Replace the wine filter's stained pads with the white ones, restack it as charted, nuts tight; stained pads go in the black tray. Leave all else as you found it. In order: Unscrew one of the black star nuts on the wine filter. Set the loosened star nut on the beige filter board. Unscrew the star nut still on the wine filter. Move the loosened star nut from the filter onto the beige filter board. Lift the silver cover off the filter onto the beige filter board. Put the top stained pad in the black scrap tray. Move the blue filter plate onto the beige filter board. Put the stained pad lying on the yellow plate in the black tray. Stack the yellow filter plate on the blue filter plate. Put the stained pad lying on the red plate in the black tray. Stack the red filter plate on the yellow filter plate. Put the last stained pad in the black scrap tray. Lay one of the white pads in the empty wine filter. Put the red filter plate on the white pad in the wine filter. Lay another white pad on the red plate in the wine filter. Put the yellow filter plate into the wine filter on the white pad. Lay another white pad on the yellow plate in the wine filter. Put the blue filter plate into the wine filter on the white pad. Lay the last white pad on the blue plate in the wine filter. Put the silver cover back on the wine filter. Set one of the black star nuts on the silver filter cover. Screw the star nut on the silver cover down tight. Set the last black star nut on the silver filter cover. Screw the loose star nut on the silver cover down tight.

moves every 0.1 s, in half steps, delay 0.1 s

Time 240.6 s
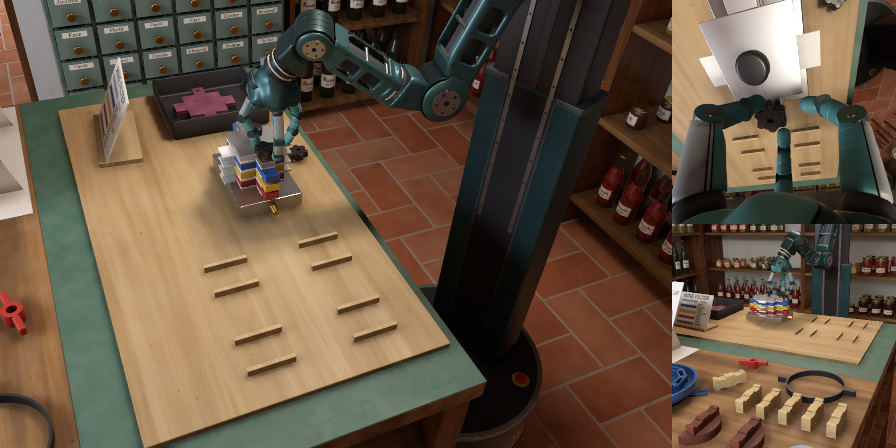C541 R482676512500600500596500472047t500467653i526515652m473515653e557648519

R452500496
R459500492t500499500
R486500477t500499500m504498498
R516500462m504498498
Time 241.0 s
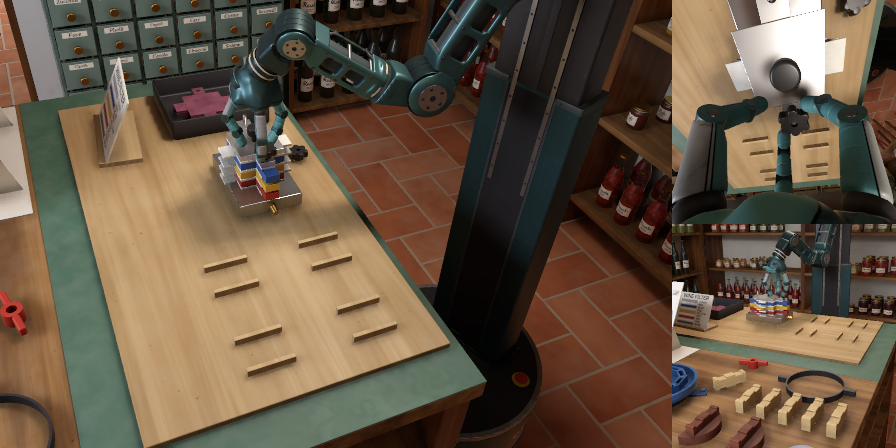C541 R474676511500600501596500472047t500469652i527516652m471517653e550645518

R530498459m501499499
R529500467
R527500499i496497499m499500501
R525502534i495497499
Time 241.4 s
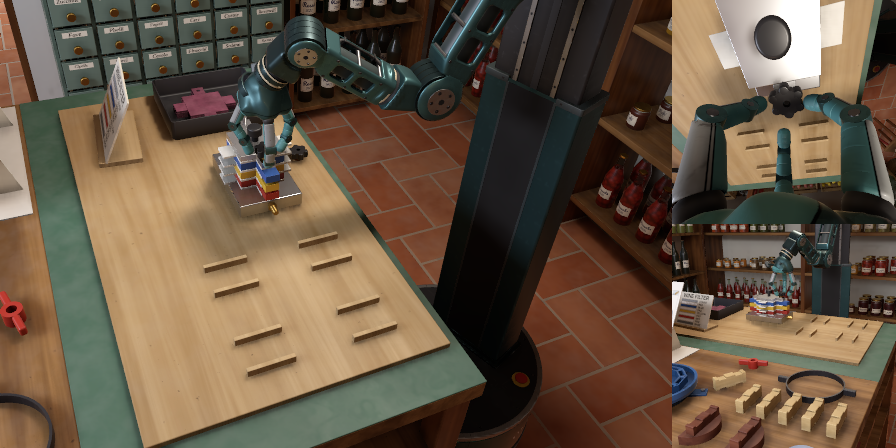C541 R479676504500600500596500472048t500468652i529517653m474515652e553646516

R522502546i498499500
R515502538
R488502522t500505499i501501500
R459500506t500505499
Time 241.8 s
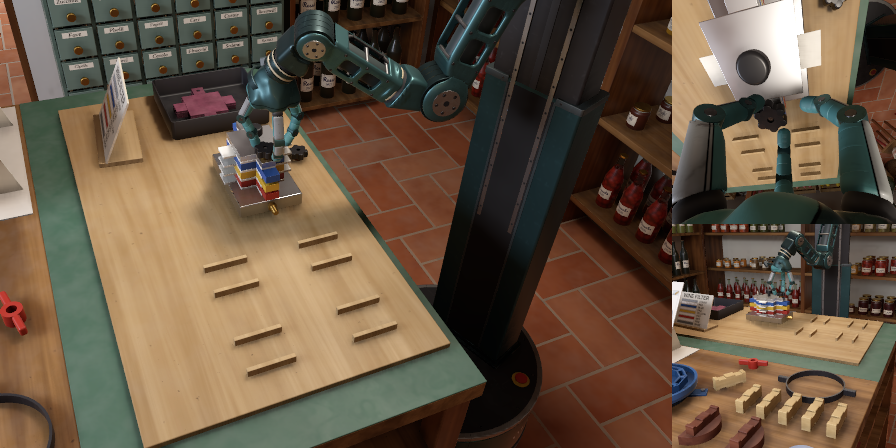C541 R482676512500600500596500472048t500466653i526515652m473516653e557648519

R451498498
R458500494t500500501
R486500477t500499500m504497498
R515500461t500499500m506497498
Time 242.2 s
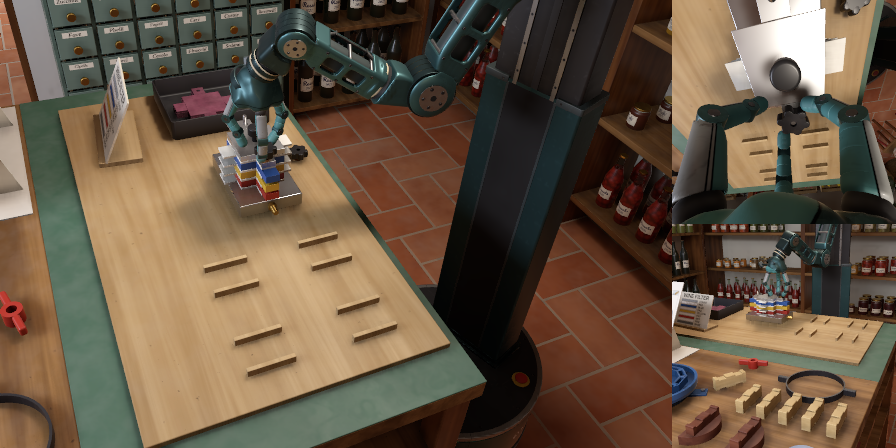C541 R474676511500600501596500472048t500469653i527516652m470517653e550645518

R528500457m503499499
R525500465i494496499m500500501
R513500499i494497499
R501500530i493496499m499500500
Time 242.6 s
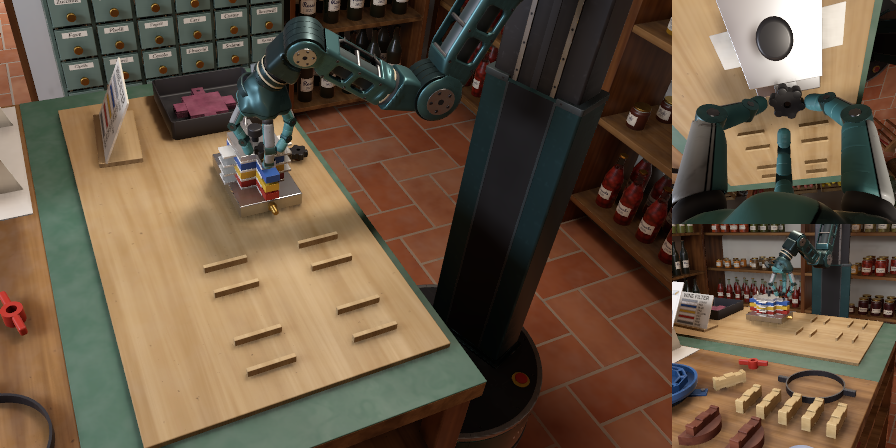C541 R479676504500600501596500472049t500469652i531518653m473515652e553646516

R495500532
Ri498499500
R501500504i501501500
hold
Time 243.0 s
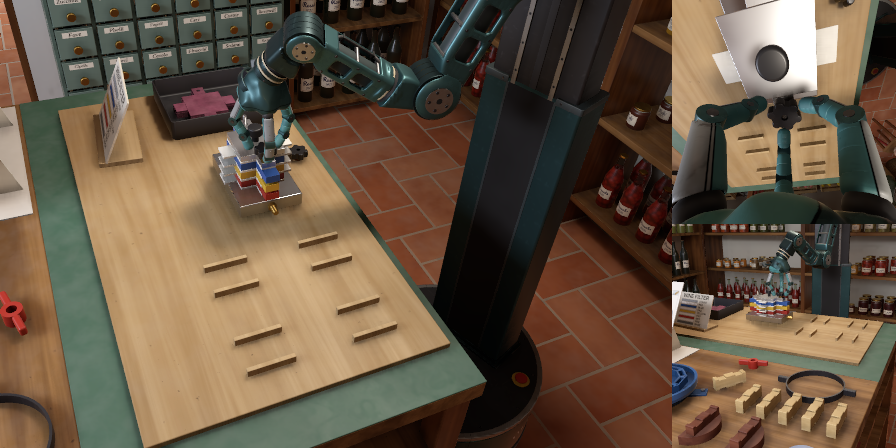C541 R478676509500600500596500472045t500468652i525514652m473516652e553646518

Ri502501500
hold
R497500500
hold
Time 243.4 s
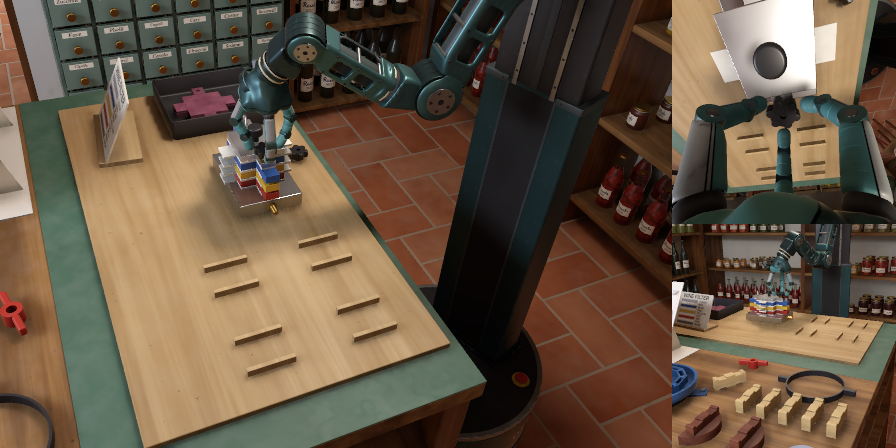C541 R478676509500600501596500471046t500468652i527516652m473516652e554646518

hold
R501500499
hold
hold
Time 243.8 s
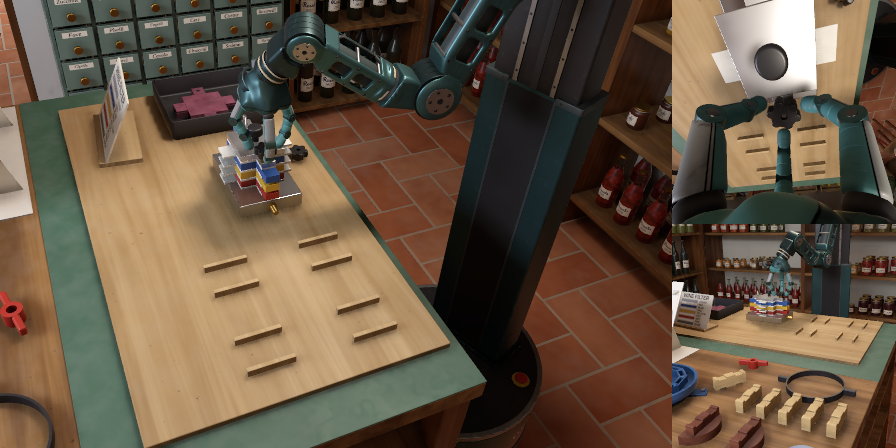C541 R478676509500600500596500471046t500468652i527516652m473516652e553646518

hold
hold
hold
hold
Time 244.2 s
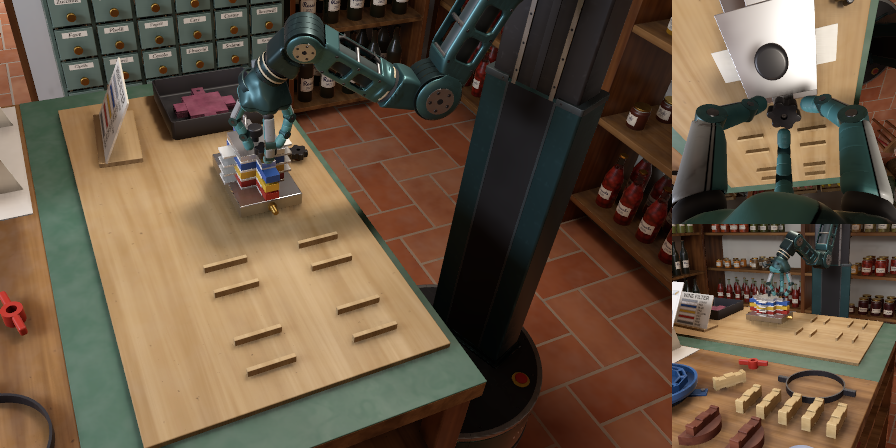C541 R478676509500600500596500471046t500468652i527516652m473516652e553646518

hold
R500504500500518500500
R500506500500532500500t500503500i498499500m502499500
R499504499500524500500t500508500i493496500m507496500
Rt500512500i490494500m510494500
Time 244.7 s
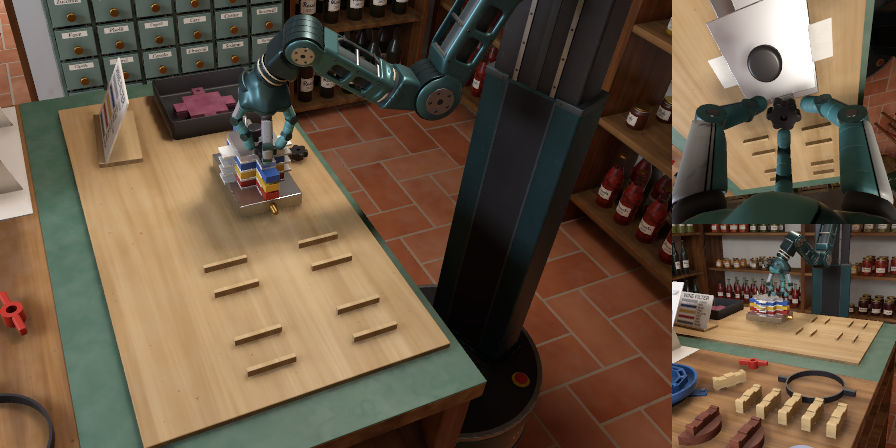C541 R478677509500600500592500460046t500469652i527515652m473515652e553646517

Rt500502499i497498499m503498499
Rt500504498i493496497m506497497
Rt500505497i492495496m506497497
R500498500500506500500t500506498
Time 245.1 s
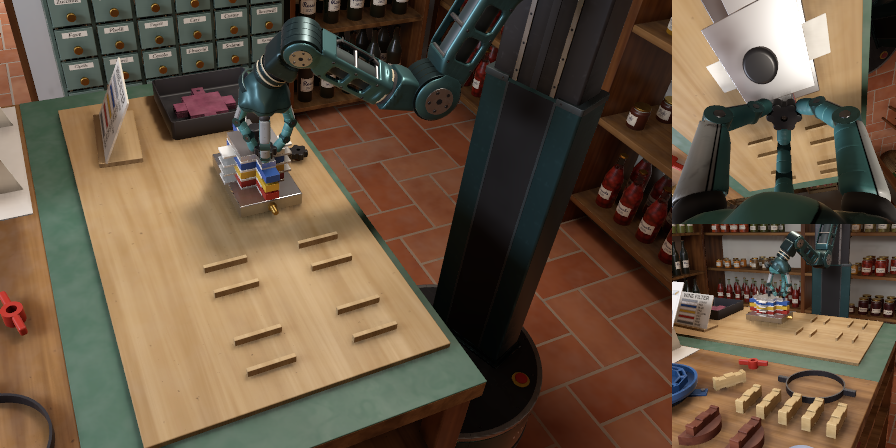C541 R478677509500600500590500457032t500476652i521512652m480512651e552646517

R500498500500540500500
R500498500500570500500
R500498500500554500500t500506498i492495496m507496497
R499498499500522500500t500507498i491494496m508495497
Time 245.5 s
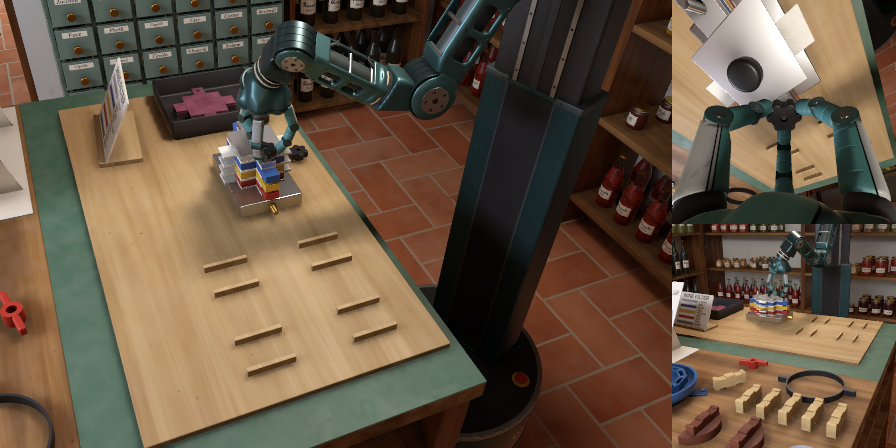C541 R478677509500600500572500431031t500476652i521512652m480512652e550644515

Rt500508497i489494495m509494496
hold
hold
hold
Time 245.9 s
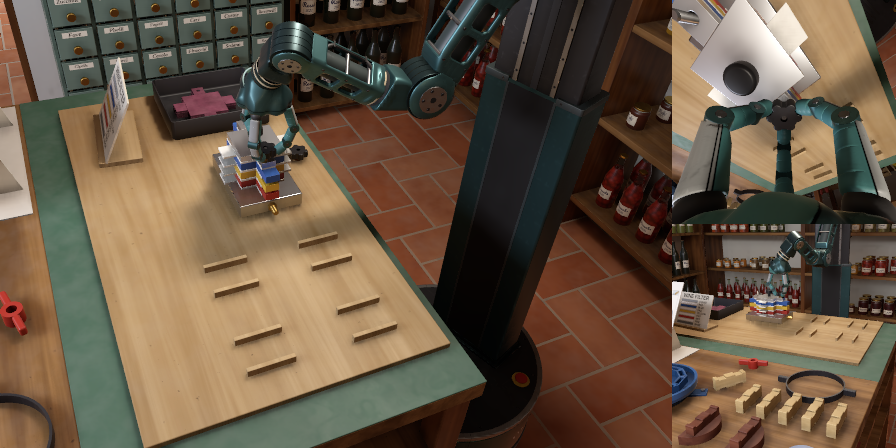C541 R478677509500600500569500428030t500477652i520512652m480511651e549644514

hold
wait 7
R501498499500542500500
R501498499500576500500
R500498500501558499500
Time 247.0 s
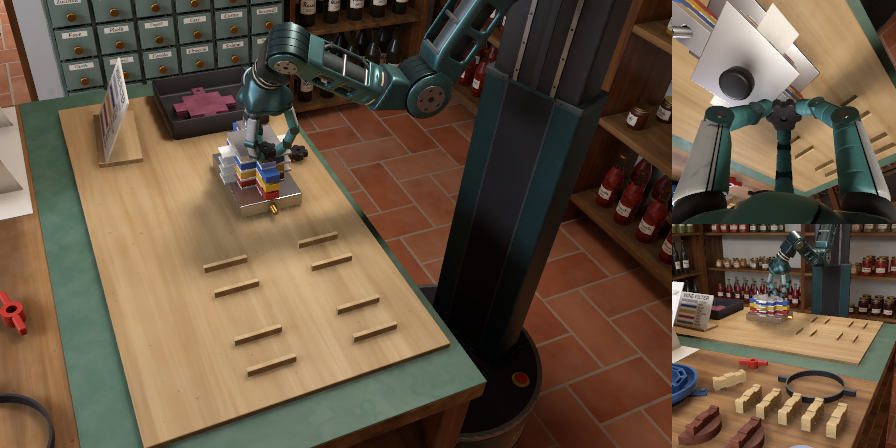C541 R478677509500600500553500416030t500477652i520512652m480511651e548643513

hold
R501498499
hold
hold
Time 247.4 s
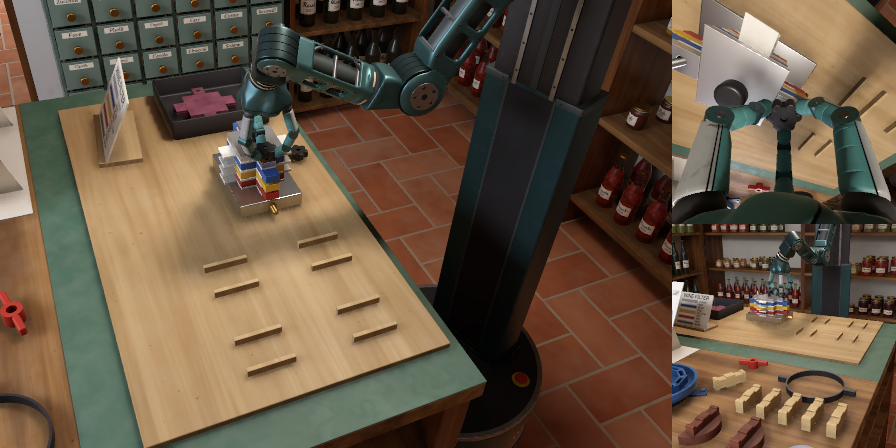C541 R478677509500600500539500408030t500477652i520512652m480511651e544641512

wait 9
Rt500506498i491494496m507495497
Rt500503499i496498499m503498499
Rt500499500i501500500m499500500
Rt500499500
Rt500498500i502501500m498501500
hold
hold
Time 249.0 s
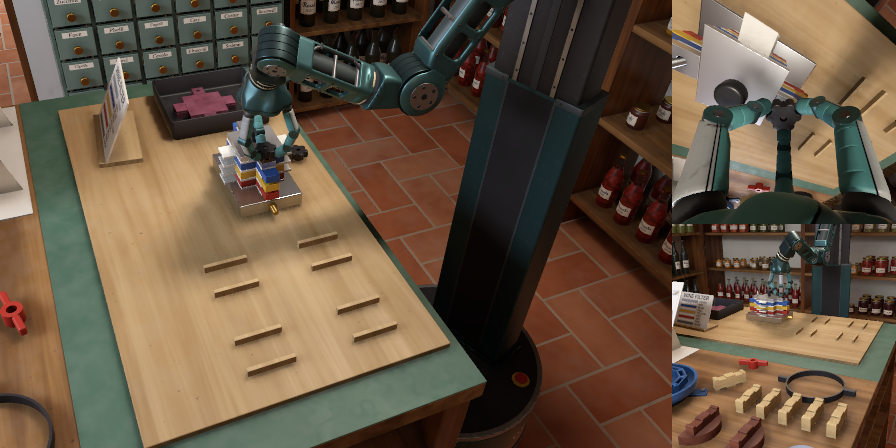C541 R478677509500600500539500408035t500474652i522513652m478513652e544641512

Rt500499500
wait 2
R500498500t500501500
R500488500500480500500t500501500m499500500
R500476500500454500500t500500501i501500500
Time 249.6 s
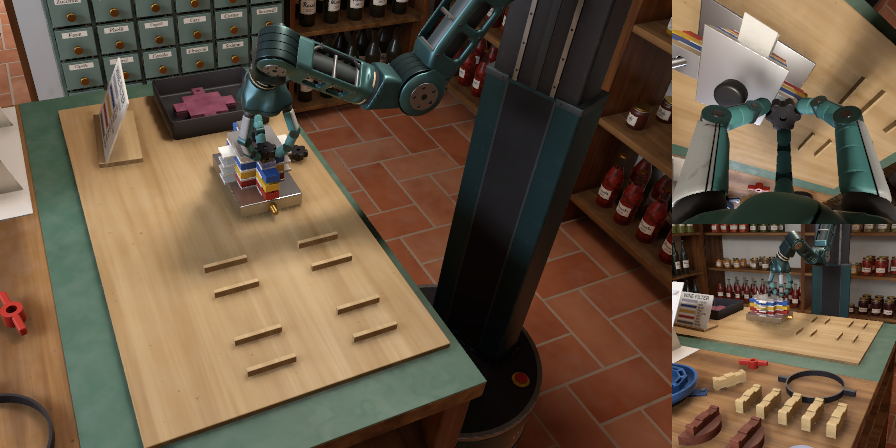C541 R478676509500600500540500408036t500474652i523513652m478513652e544641512

R500480500499434501500t500499500
R501490501499420501500
R501498501500414500500
R500502500500416500500m499500501
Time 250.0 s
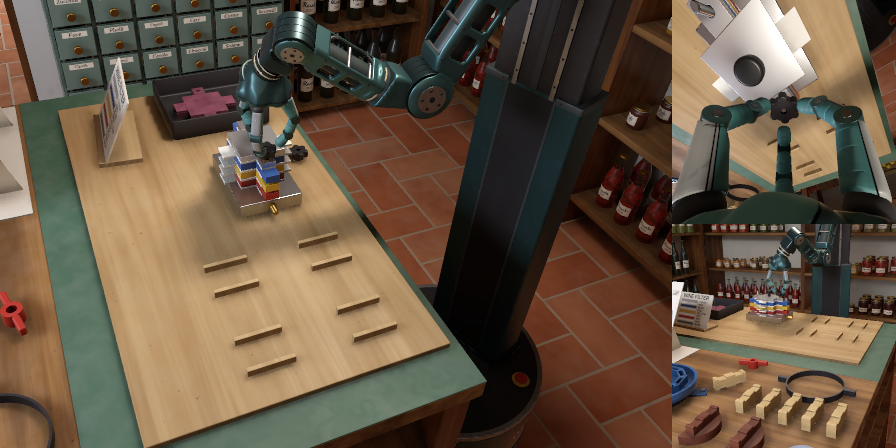C541 R478673509500600500580500440037t500473652i523513652m477513652e548644514

R500512500500428500500
R500524500500444500500t500501500i499499500m501500500
R500522500499468501500t500505500i496498500m505497500
R500510500499488501500i499500500
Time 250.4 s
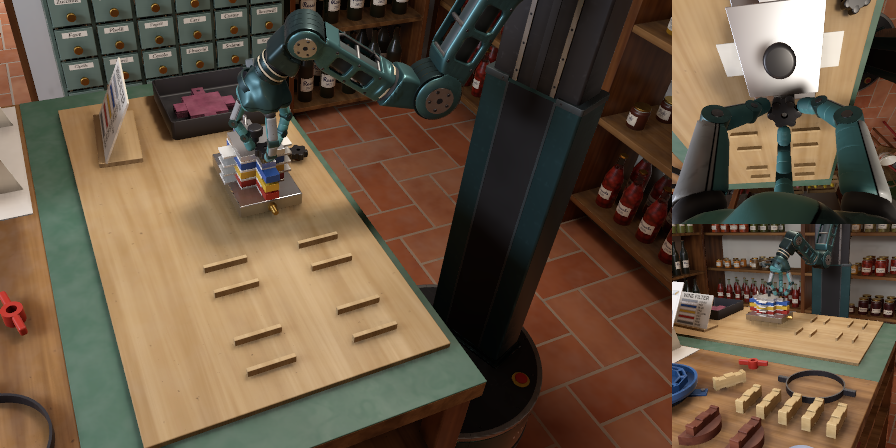C541 R478676509500600501599500485037t500473652i523513653m477513653e553646518

Rt500505500
Rt500501499i496498498m503498498
Rt500505498i491495497m507496497
R500500500500504500500t500506497i489494496m509495496
R500500500500534500500
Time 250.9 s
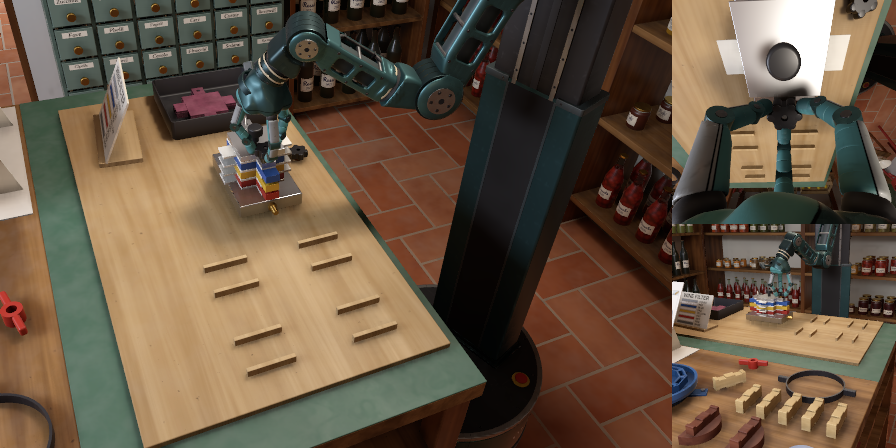C541 R478677509500600500599500487032t500476652i522513652m480512652e554647519

R500500500500568500500t500507497i490494496m510495495
R500500500500560500500t500508497i489494495m511494495
R500500500501528499500i488493495m512494495
Rm511494495
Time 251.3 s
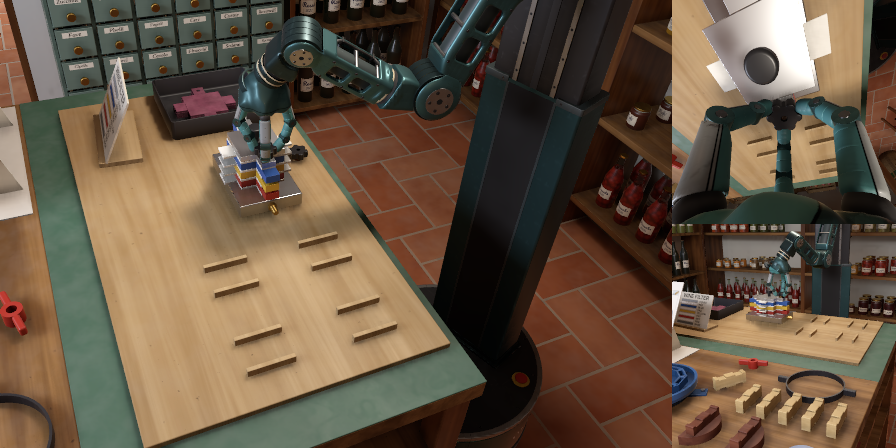C541 R478677509500600500589500455030t500477652i521512652m480511652e553646517

hold
hold
hold
hold
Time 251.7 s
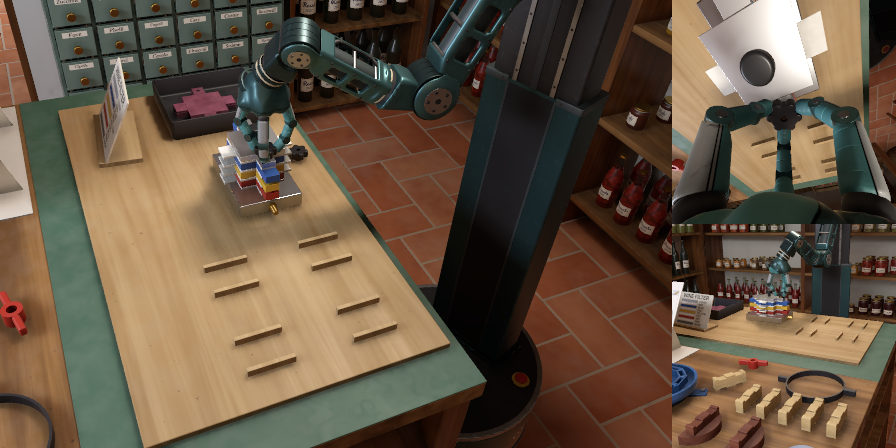C541 R478677509500600500588500452030t500477652i520512652m480511652e552645516

R500498500
hold
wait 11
R503498500500540500500
R501498501500574500500
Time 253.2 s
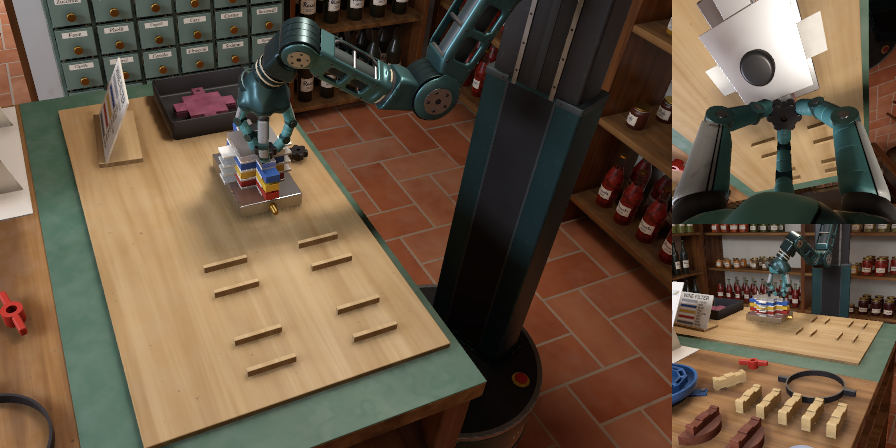C541 R478677509501600500588500452030t500477652i520512652m480511652e552645516

R500498500501558501500
hold
R501498501500504500500
hold
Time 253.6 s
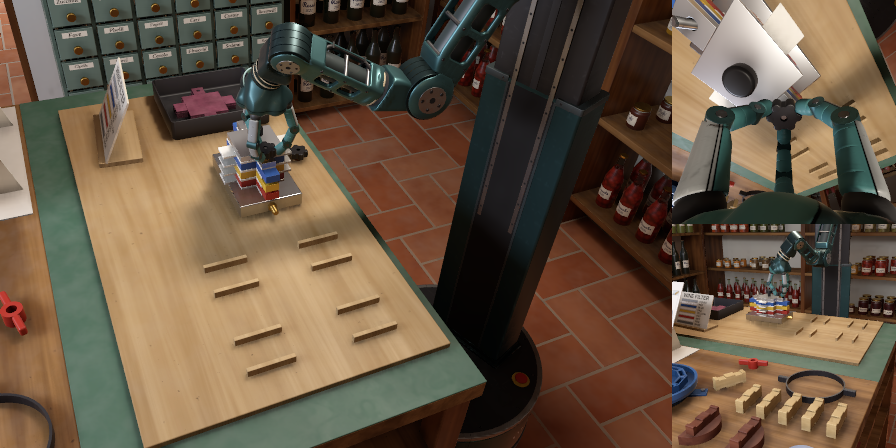C541 R478677509500600501565501424030t500477652i520512652m480511652e549644514

R500498500
hold
hold
hold
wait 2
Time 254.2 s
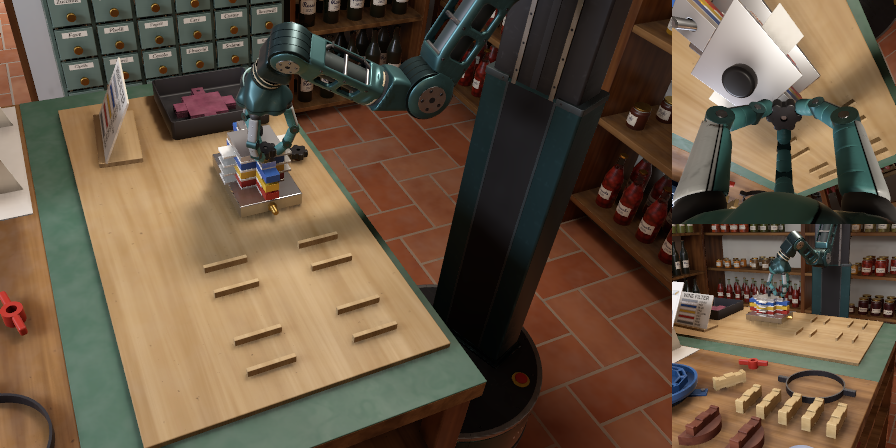C541 R478677509500600500565500424030t500477652i520512652m480511652e548643514

hold
Ri490494496m511493495
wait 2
R500498500500542500500
R501498501500576500500
R501498501500558500500
hold
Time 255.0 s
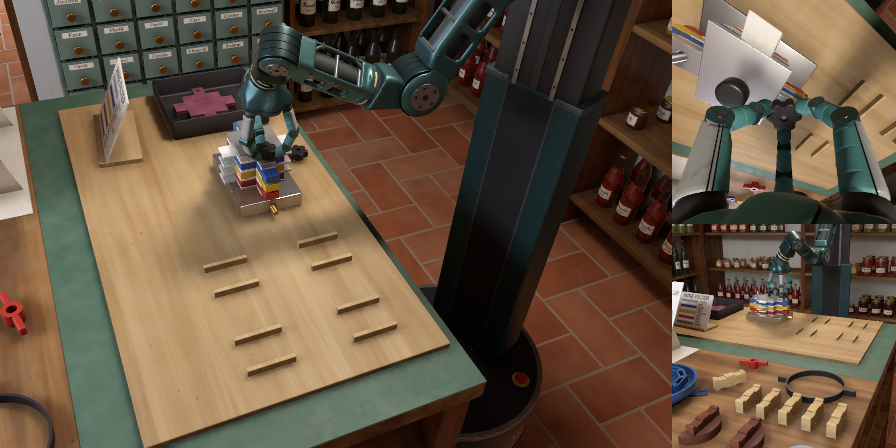C541 R478677509500600500537500407030t500477652i521512652m480511652e545641512

hold
hold
hold
hold
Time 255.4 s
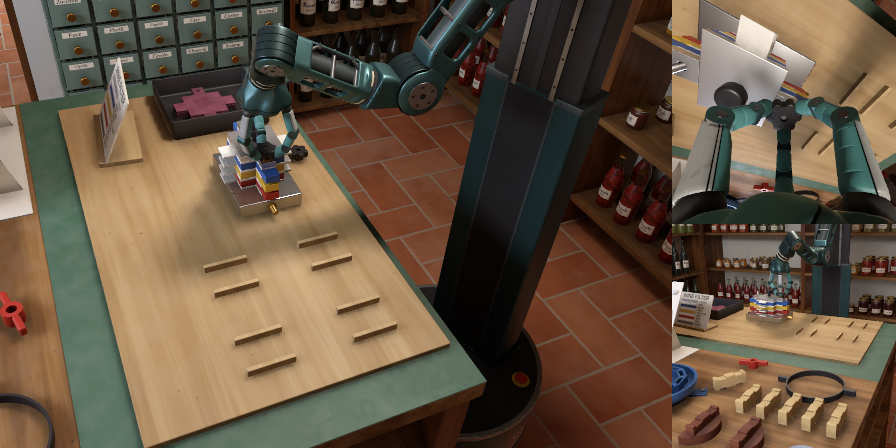C541 R478677509500600500534500406030t500477652i520512652m480511652e544641512

hold
hold
hold
hold
hold
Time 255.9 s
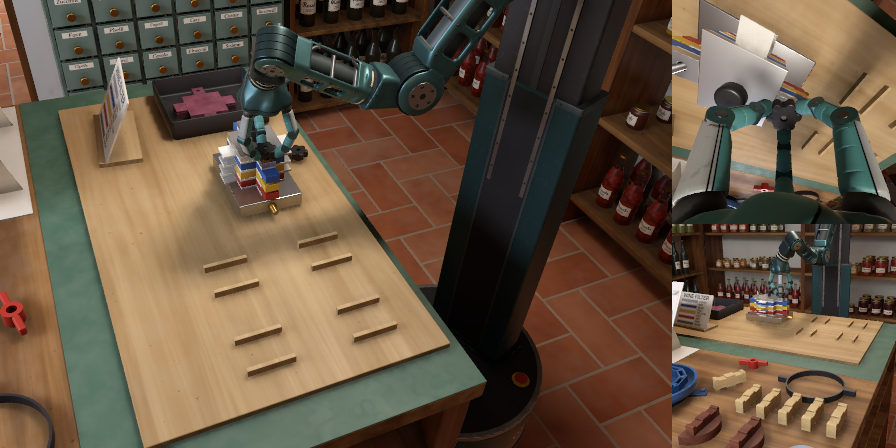C541 R478677509500600500534500406030t500477652i520512652m480511652e543641512

hold
Ri490493495m510493495
Ri490493495m510493495
Rt500505498i494495497m507495497
Rt500504499i496497498m504496498
Rt500501500i499499500m501499500
Rt500499500i501500500m499500500
Rt500499500
Rt500498500i502501500m499501500
R501500499t500498500i502501500m498501500
Rt500497499m498501499
hold
R500500500t500499500i501501500
hold
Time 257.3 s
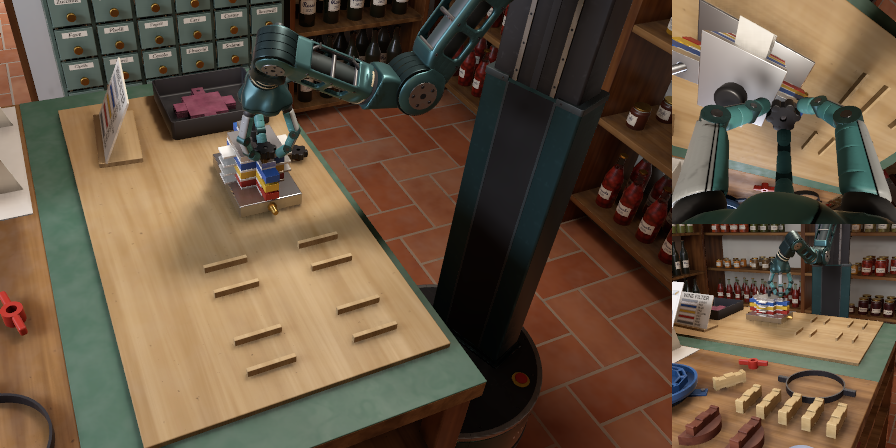C541 R478677509500600500534500406038t500472652i523513653m477513652e543641512

hold
hold
R500494500500494500500
R500482500500470500500
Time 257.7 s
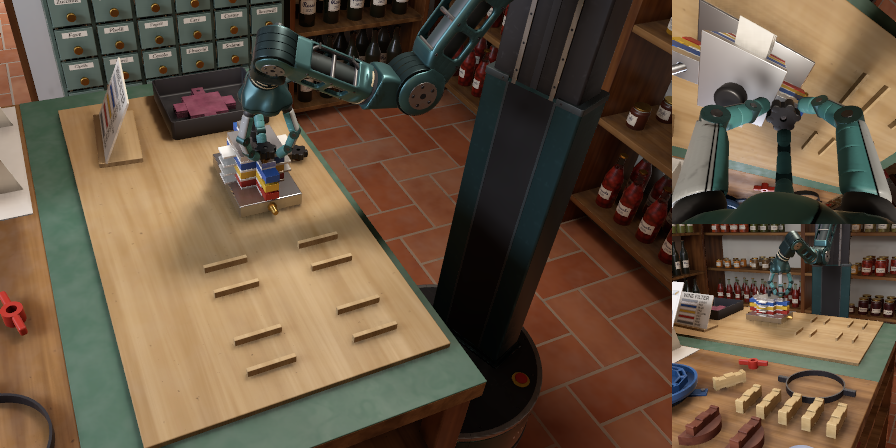C541 R478677509500600500534500406039t500472652i524514653m476514652e543641512

R500476500500446500500m500500501
R500484500500428500500
R501496501500418500500
R501500501499414501500
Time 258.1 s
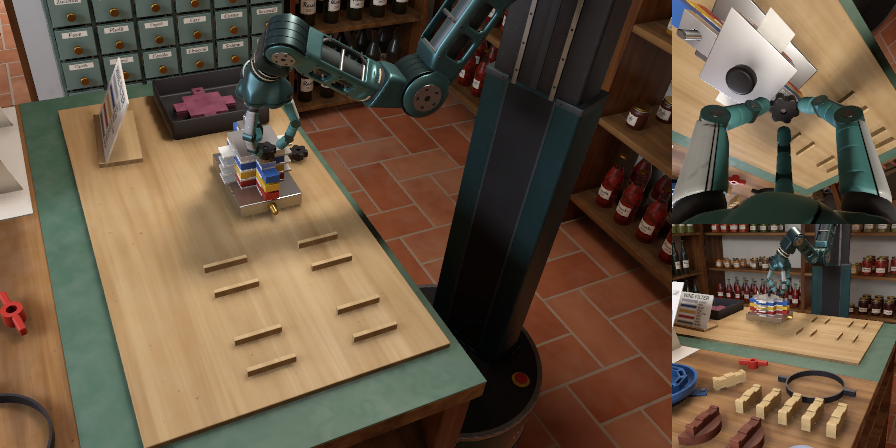C541 R478673509501600500564500423039t500472652i524514653m476514653e547643513

R500504500499418501500
R500516500500434500500
R500524500500454500500t500504500i496498500m504498500
R500518500499476501500t500505500i495497500m505497500
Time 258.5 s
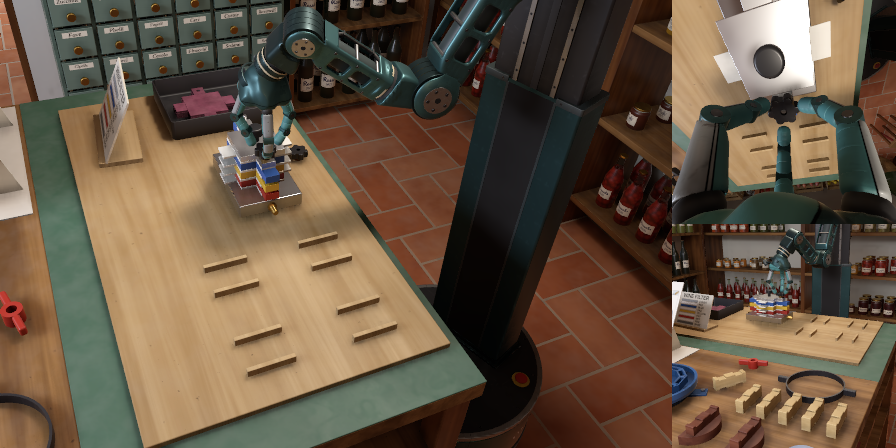C541 R478674509500600500596500471039t500472652i524514653m476514653e553646517

Rt500505500m505497500
Rt500501500i497499499m502499499
R500500500500500500500t500504498i493496497m507496497
Rt500508496i489494494m511494494
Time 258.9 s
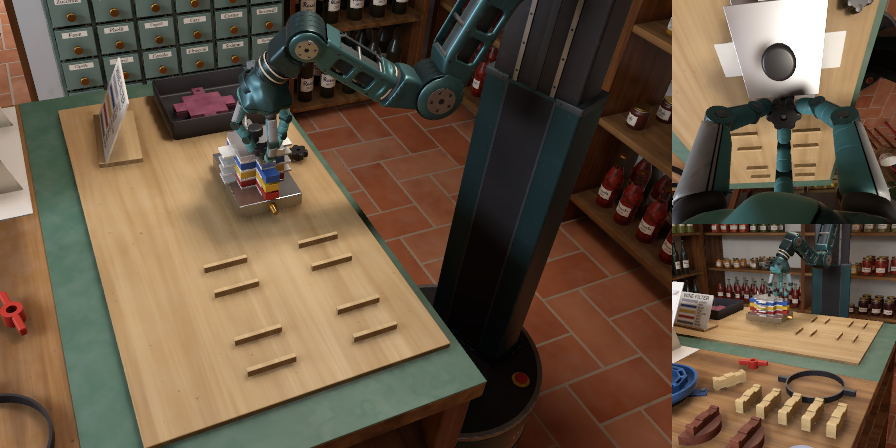C541 R478677509500600500598500482033t500475653i522513653m479512653e554647519

R500502500500512500500t500509496i488493494m512493494
R500500500500550500500
R500500500500572500500
R500500500500548500500
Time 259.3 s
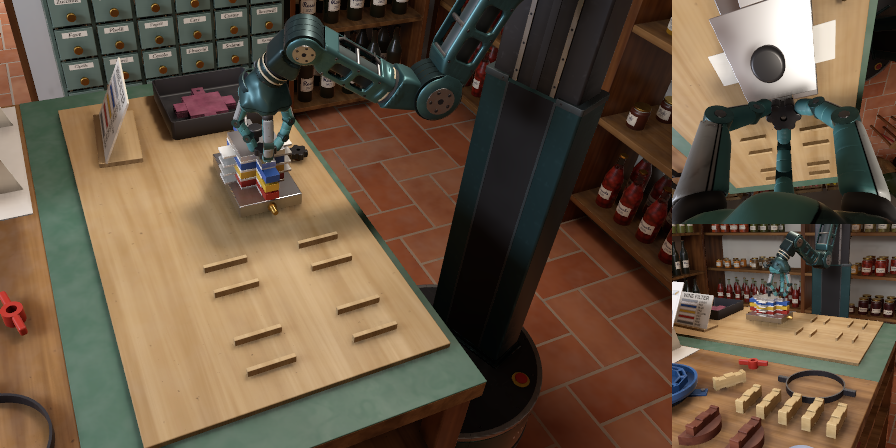C541 R478677509500600500592500461031t500476652i521512652m480511652e553646518

R500498500501518499500
hold
hold
hold
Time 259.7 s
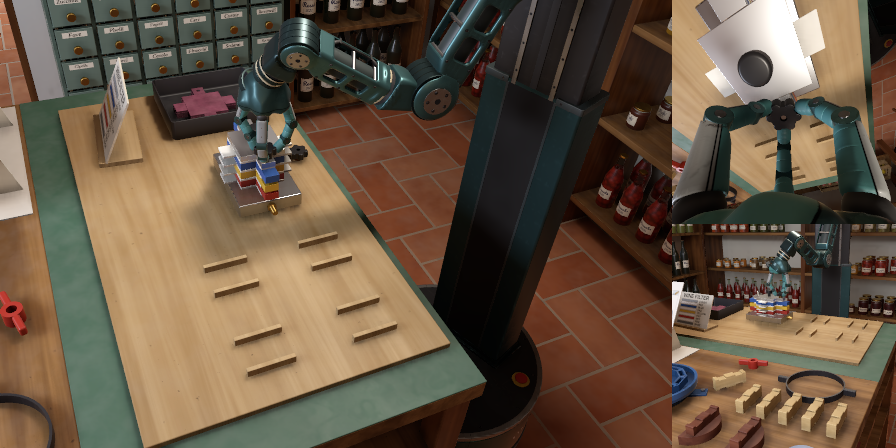C541 R478677509500600500586500448030t500476652i521512652m480511652e552645516

hold
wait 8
R503500500500542500500
R501500501500576500500
R501500501500560500500
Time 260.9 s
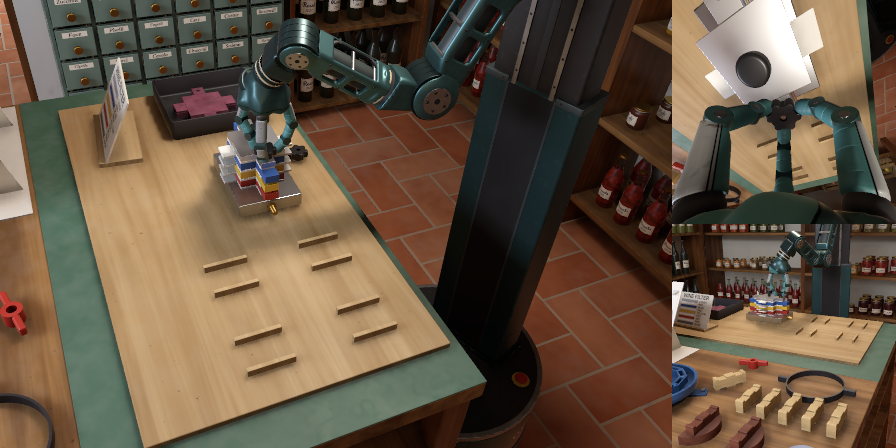C541 R478677509500600500580500439032t500475652i521512652m480512652e551645515

Ri488491495m511493495
Ri487491494m511493495
Ri486490494m511493495
Ri486490494m511492495
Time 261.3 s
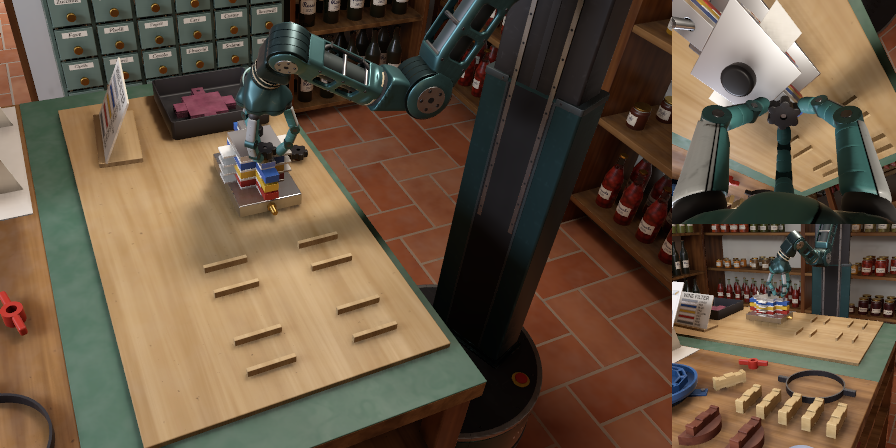C541 R478677509500600500562500422037t500472653i524514653m479512653e548643513

Ri486490494m511492495
Ri486490494m511492495
Ri486490494m511492495
Ri486489494m511492495
Ri487489494m511492495
Ri487489494m511492495
Ri487489494m511492495
Rt500513495i487489494m511492495
Ri487489494m511492495
Rt500512495i488489494m510493495
R503500503501496499500t500506498i494495498m505496498
R503500503501486499500t500499500i499500500m501500500
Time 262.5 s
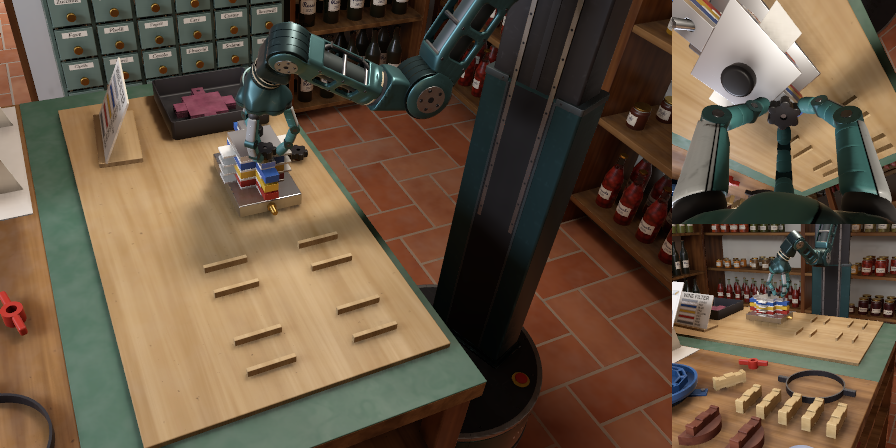C541 R478677509500600500562500422037t500473653i524514653m478512653e548643513

R503500503500484500500i501500500m499500500
Rt500498500i501501500m499501500
hold
hold
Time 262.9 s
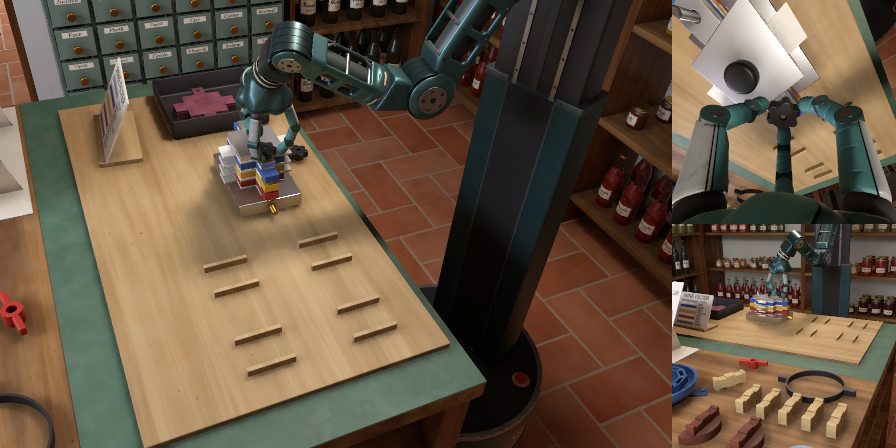C541 R478677509500600500569500427041t500471653i525514653m476514653e549644514

hold
Rt500501500
hold
hold
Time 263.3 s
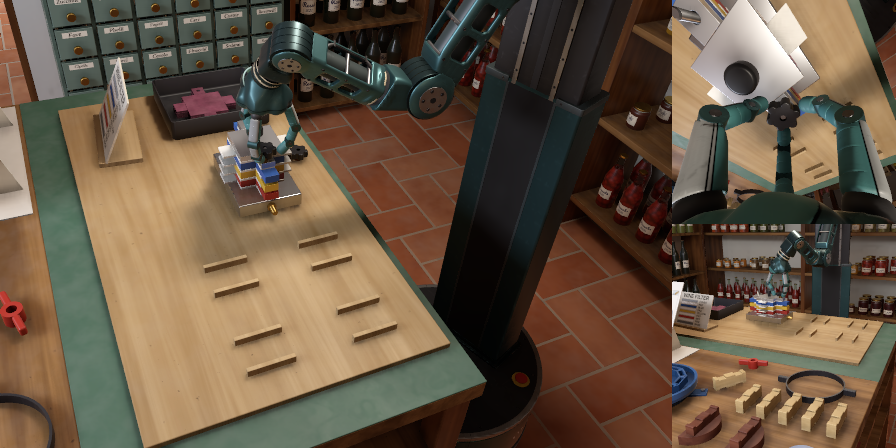C541 R478677509500600500569500427042t500470653i525515653m476514653e549644514

Rm501499499
hold
hold
hold
Rt500501500
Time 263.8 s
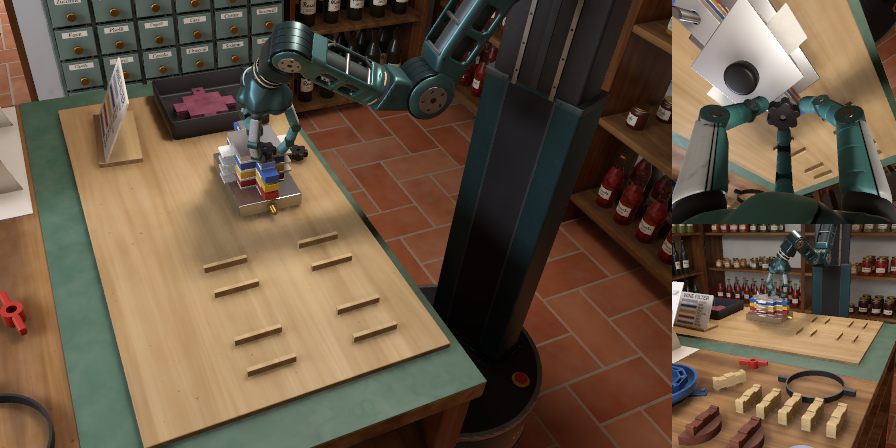C541 R478677509500600500569500427041t500470653i525515653m476514653e549644514

hold
hold
Rm502499500
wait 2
Rt500501499
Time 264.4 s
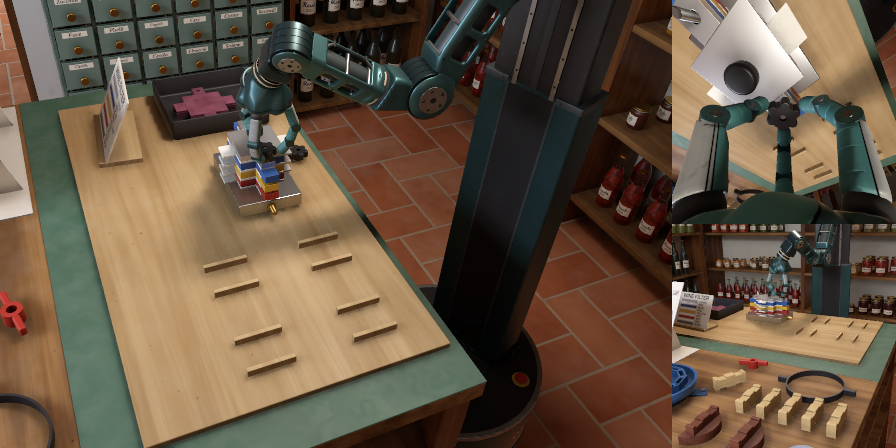C541 R478677509500600500569500428041t500470653i525515653m476514653e549644514

hold
Rm502499499
Rt500502500
hold
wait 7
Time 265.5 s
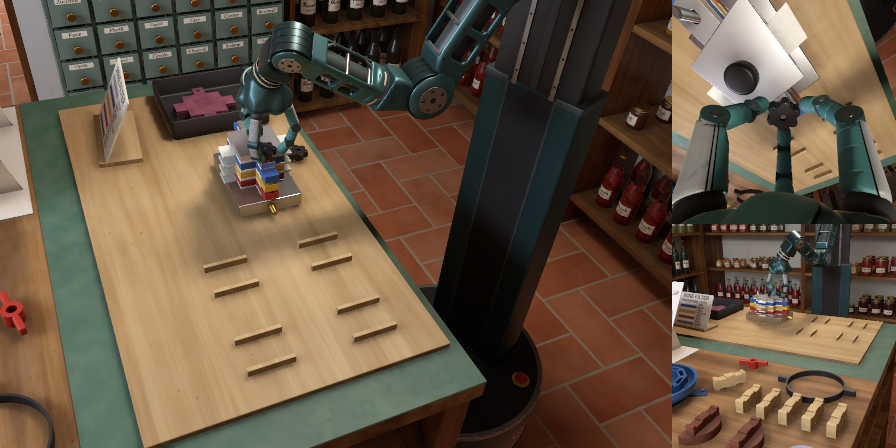C541 R478677509500600500569500428041t500471653i525515653m476514653e549644514

hold
hold
hold
Rt500502499
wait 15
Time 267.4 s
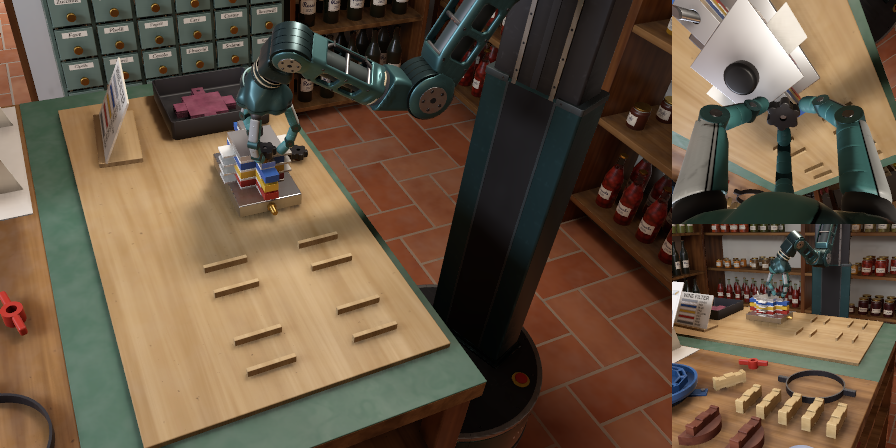C541 R478677509500600500569500428041t500471653i525515653m476514653e549644514

hold
Rm502499500
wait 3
Rt500502500
hold
hold
Rm502499499
hold
hold
R501476501t500499499i502501500m501500499
R503452506m500500499
R511450528500496500500
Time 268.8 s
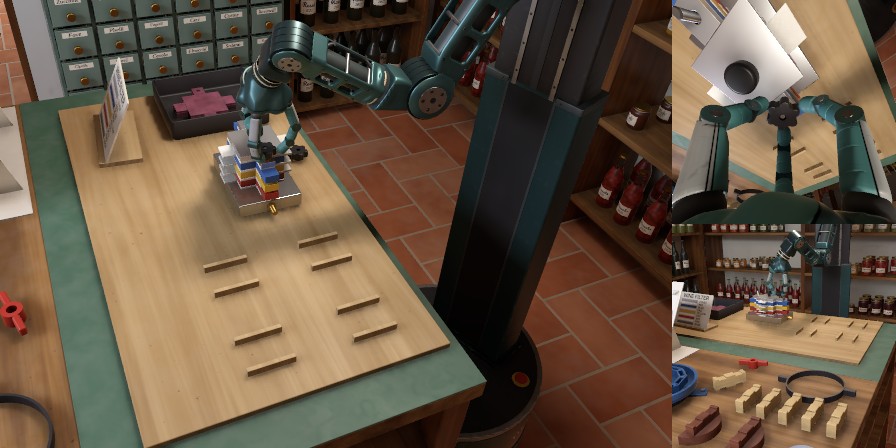C541 R478675509500600500569500428042t500470653i526515653m476514653e548644514

R520464556500492500500t500499500m497502500
R530482580500490500500i500500499
R534498593500488500500
R535518597501486499500i499500499
